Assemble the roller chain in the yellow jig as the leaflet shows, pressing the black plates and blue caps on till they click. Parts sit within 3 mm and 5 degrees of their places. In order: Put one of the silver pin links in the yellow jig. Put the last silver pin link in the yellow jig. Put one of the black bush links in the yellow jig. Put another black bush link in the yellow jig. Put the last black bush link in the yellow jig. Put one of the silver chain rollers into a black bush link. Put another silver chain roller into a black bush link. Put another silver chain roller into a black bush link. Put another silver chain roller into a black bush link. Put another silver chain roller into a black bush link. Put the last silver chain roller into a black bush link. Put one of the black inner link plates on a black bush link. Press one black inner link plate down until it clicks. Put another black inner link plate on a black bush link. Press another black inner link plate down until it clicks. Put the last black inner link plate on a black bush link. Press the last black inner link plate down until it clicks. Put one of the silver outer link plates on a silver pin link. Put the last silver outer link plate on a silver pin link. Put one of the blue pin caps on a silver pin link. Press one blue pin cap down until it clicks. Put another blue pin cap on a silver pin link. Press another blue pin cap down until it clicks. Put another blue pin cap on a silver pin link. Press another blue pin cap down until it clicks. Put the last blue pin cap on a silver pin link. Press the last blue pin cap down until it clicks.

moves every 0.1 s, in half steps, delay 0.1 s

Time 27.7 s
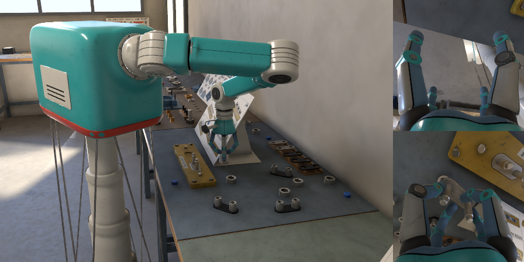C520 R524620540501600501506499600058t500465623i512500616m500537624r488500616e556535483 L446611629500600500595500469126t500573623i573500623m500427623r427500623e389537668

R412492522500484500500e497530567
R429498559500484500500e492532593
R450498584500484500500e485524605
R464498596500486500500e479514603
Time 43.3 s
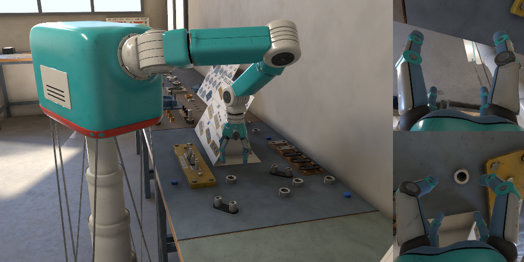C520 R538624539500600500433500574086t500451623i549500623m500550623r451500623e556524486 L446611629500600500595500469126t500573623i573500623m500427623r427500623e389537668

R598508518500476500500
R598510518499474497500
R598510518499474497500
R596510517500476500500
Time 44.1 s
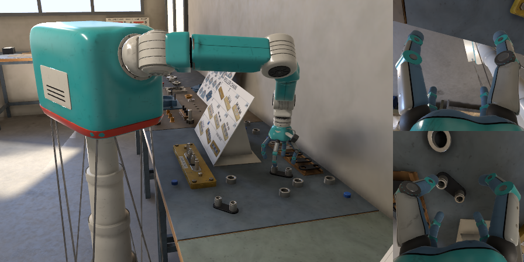C520 R577630547500600500412500548086t500451623i549500623m500550623r451500623e556533492 L446611629500600500595500469126t500573623i573500623m500427623r427500623e389537668

R504502500
hold
hold
R500512504
R502528508500502500500
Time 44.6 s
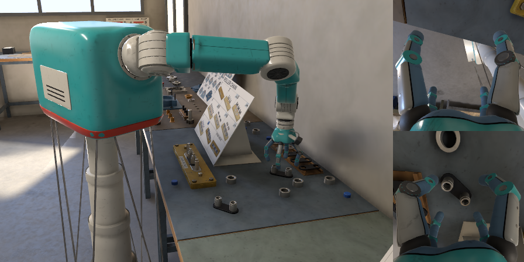C520 R579632547500600500411500546086t500451623i549500623m500550623r451500623e556535494 L446611628500600500595500469126t500573623i573500623m500427623r427500623e389537668

R500536507
R499534502
R498520499
hold
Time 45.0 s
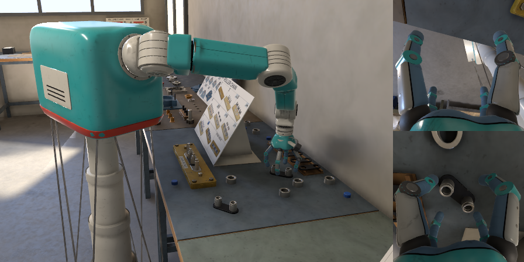C520 R580639549500600500412500547086t500451623i549500623m500550623r451500623e555541497 L446611629500600500595500469126t500573623i573500623m500427623r427500623e389537668

hold
Rt500504500i496500500m500496500r504500500
R501496498t500512500i488500500m500488500r512500500
hold
Rt500512500i488500500m500488500r512500500
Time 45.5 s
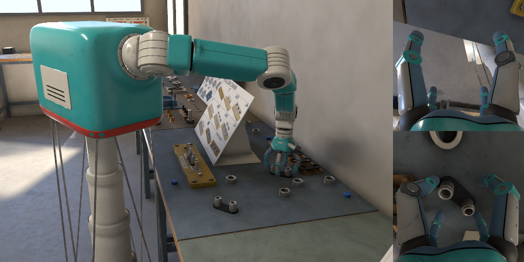C520 R580640549500600500412500547079t500454623i546500623m500546623r454500623e555542497 L446611629500600500595500469126t500573623i573500623m500427623r427500623e389537668

Rt500501500i495500500m500499500r505500500
Rt500506498i494500498m500491498r506500498
Rt500511497i488500496m500482496r512500496
Rt500516496i483500495m500477494r517500495
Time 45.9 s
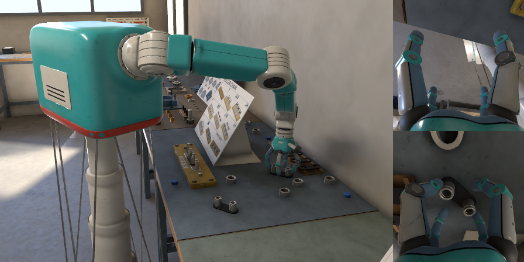C520 R580640549500600500412500547070t500459624i536500623m500542624r464500623e555542497 L446611629500600500595500469126t500573623i573500623m500427623r427500623e389537668

Ri487500496r513500496
Rt500518496i489500497m500475494r511500497
Ri495500499r505500499
hold
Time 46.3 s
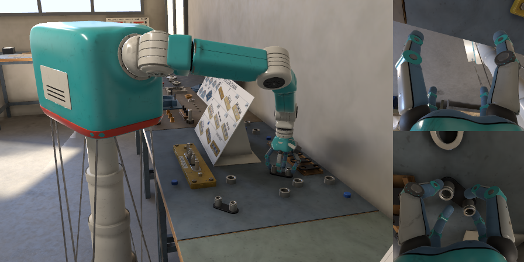C520 R580640549500600500412500547068t500460623i520500618m500541623r480500618e555542497 L446611629500600500595500469126t500573623i573500623m500427623r427500623e389537668

hold
R498470499
R493446500
R461442501500508500500e506448483
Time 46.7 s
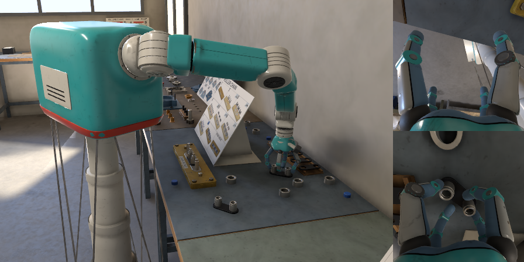C520 R580638549500600500412500547068t500461623i518500618m500541623r482500618e555540496 L446611629500600500595500469126t500573623i573500623m500427623r427500623e389537668

R426452497500516500500e505446484
R407462497500520500500e504450486
R400472497500520500500e500462493
R397476498500522500500e499472497
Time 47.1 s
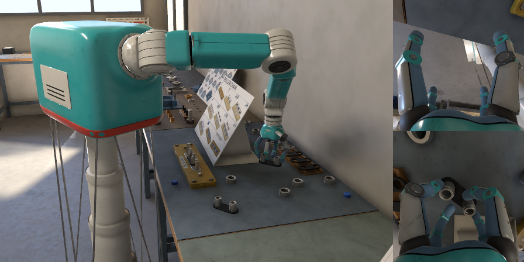C520 R566628548500600500417500555068t500461623i518500618m500541623r482500618e556529493 L446611629500600500595500469126t500573623i573500623m500427623r427500623e389536668

R400476497500522500500e499480502
R398476499500522500500e498482511
R398476499500522500500
R397476498500522500500
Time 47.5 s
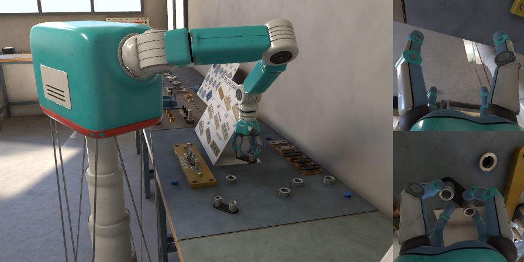C520 R544624547501600500427501568068t500461623i518500618m500541623r482500618e556524493 L446611628500600500595500469126t500573623i573500623m500427623r427500623e389537668

R398476499500522500500
R400482507502524501500
R403490518502524501500
R417494544499524502500e487524575
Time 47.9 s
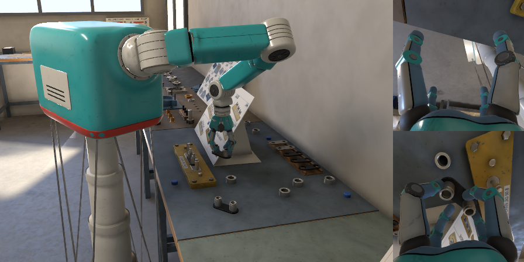C520 R522620547501600500439500579068t500461623i518500618m500541623r482500618e555524499 L446611628500600500595500469126t500573623i573500623m500427623r427500623e389537668

R433496571499526502500e477522590
R447498585500524500500e470520590
R456498591500522500500
R463494595500522500500
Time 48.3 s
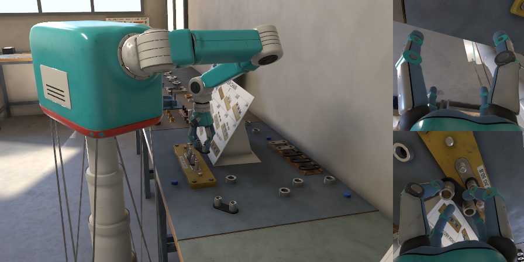C520 R506620560500600499454501589068t500461623i518500618m500541623r482500618e550529517 L446612628500600500595500469126t500573623i573500623m500427623r427500623e389537668

R463496595502522501500
R461498594503522499500
R463500590501520498500
R472510570500516500500
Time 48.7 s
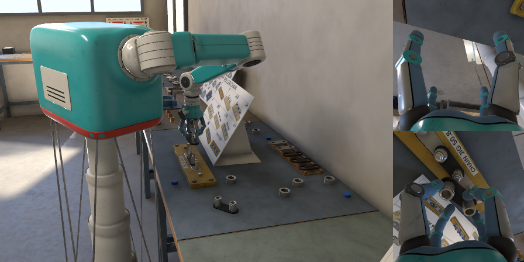C520 R498620581500600500470500595068t500461623i518500618m500541623r482500618e541534533 L446611629500600500595500469126t500573623i573500623m500427623r427500623e389537668

R482520543500510500500e466522535
R491514521503506499500e481510519
R497502505503502499500
hold
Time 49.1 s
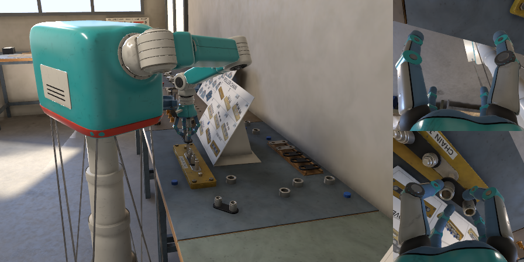C520 R493623593500600500478500598068t500461623i518500618m500541623r482500618e533538542 L446611629500600500595500469126t500573623i573500623m500427623r427500623e389536668

hold
hold
hold
R499504497500504500500
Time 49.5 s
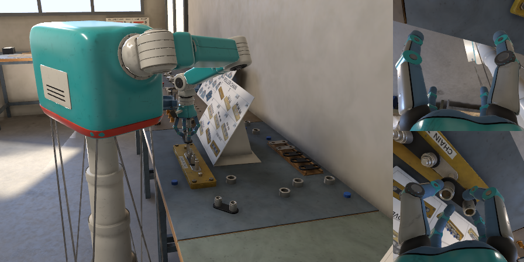C520 R493623592500600500479500598068t500461623i518500618m500541623r482500618e534538542 L446611628500600500595500469126t500573623i573500623m500427623r427500623e389537668

R498512496500506500500
R497520498500504500500
R498526499
R498528499
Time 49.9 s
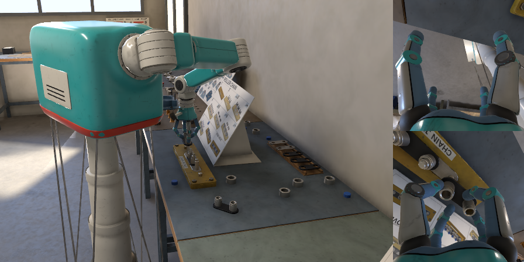C520 R493626592500600500481500598068t500461623i518500618m500541623r482500618e533540542 L446611629500600500595500469126t500573623i573500623m500427623r427500623e389537668

R498528499
R499526497
R499522497
R497512498
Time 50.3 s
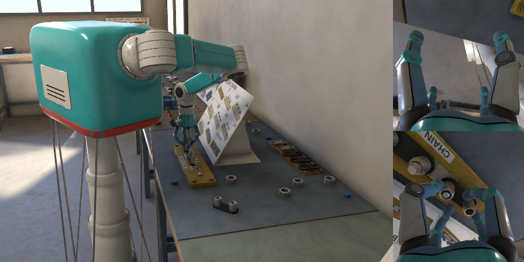C520 R493633592500600500482500598068t500461623i518500618m500541623r482500618e532545542 L446611629500600500595500469126t500573623i573500623m500427623r427500623e389537668

hold
hold
hold
Rt500509499m500487498
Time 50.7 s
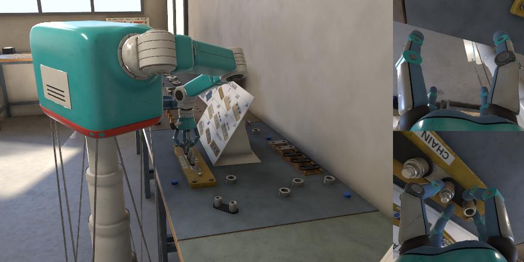C520 R493635592500600500481500598068t500461623i518500618m500542623r482500618e531546542 L446611629500600500595500469126t500573623i573500623m500427623r427500623e389537668

Rt500499500m500499500
Rt500498500i502500500m500501500r498500500
Rt500497500i503500501m500503500r497500501
Rt500497500i505500501m500503500r495500501
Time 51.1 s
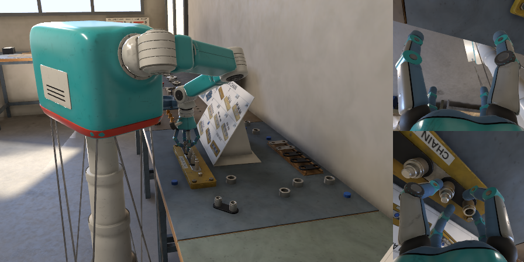C520 R493635592500600500481500598072t500459623i518500618m500544623r482500618e531546542 L446611629500600500595500469126t500573623i573500623m500427623r427500623e389537668

Rt500493500i514500503m500508500r486500503
Rt500493500i523500504m500508500r477500504
Rt500497500i522500504m500505500r478500504
Ri516500502m500499500r483500502
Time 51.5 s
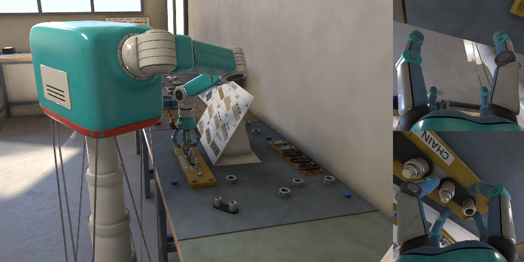C520 R493635592500600500481500598085t500452623i534500622m500550624r466500622e531546542 L446611629500600500595500469126t500573623i573500623m500427623r427500623e389537668

Ri509500501m500496500
R500484500i505500500r495500500
R500456500
R507438481500498500500
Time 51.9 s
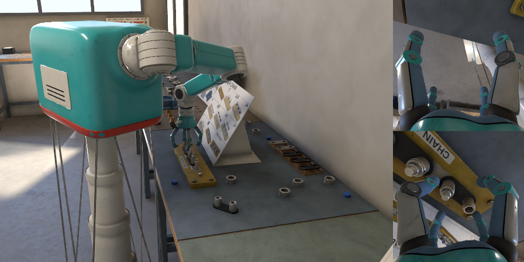C520 R493632592500600500481500598082t500453623i546500623m500548624r454500623e532546542 L446611629500600500595500469126t500573623i573500623m500427623r427500623e389537668

R516438449500492500500e541446467
R527452422500488500500e551450447
R536470404500486500500e553462432
R538482396500484500500e554466420
